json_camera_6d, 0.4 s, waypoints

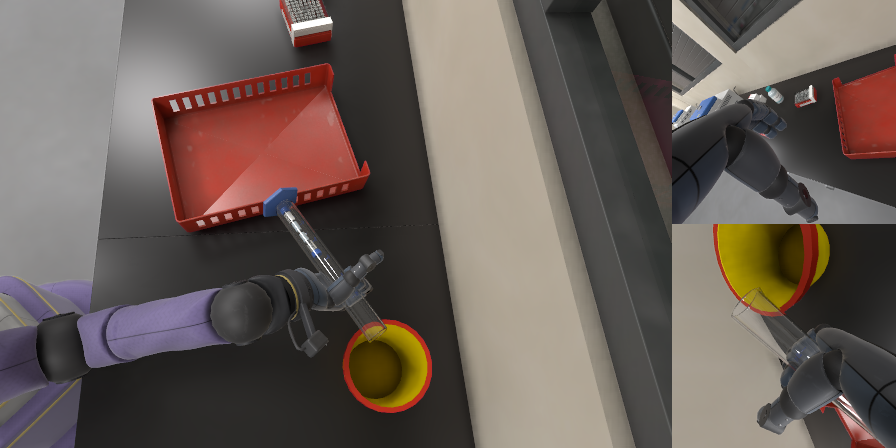R 54 63 634, 83 -53 17, 9 43 90, 3, tips 17 3 106, 26 21 66, 7 21 66. L -396 -305 527, -8 35 93, -65 69 -32, 83, tips 17 11 104, 26 -92 107, 7 -92 107. Camera 779, 8 -35 -93
{"right": {"position": [0.054, 0.063, 0.634], "rotation": [0.550, 0.732, -0.401, 0.089, 0.426, 0.900], "gripper": 0.003, "thumb": [0.017, 0.003, 0.106], "index": [0.026, 0.021, 0.066], "middle": [0.007, 0.021, 0.066]}, "left": {"position": [-0.396, -0.305, 0.527], "rotation": [0.757, 0.631, -0.169, -0.648, 0.692, -0.318], "gripper": 0.083, "thumb": [0.017, 0.011, 0.104], "index": [0.026, -0.092, 0.107], "middle": [0.007, -0.092, 0.107]}}

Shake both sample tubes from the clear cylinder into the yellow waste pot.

{"right": {"position": [0.062, 0.071, 0.624], "rotation": [0.550, 0.803, -0.230, -0.013, 0.284, 0.959], "gripper": 0.000, "thumb": [0.017, 0.004, 0.106], "index": [0.026, 0.023, 0.070], "middle": [0.007, 0.018, 0.060]}, "left": {"position": [-0.396, -0.304, 0.527], "rotation": [0.757, 0.632, -0.169, -0.649, 0.692, -0.317], "gripper": 0.083, "thumb": [0.017, 0.011, 0.104], "index": [0.026, -0.092, 0.107], "middle": [0.007, -0.092, 0.107]}}
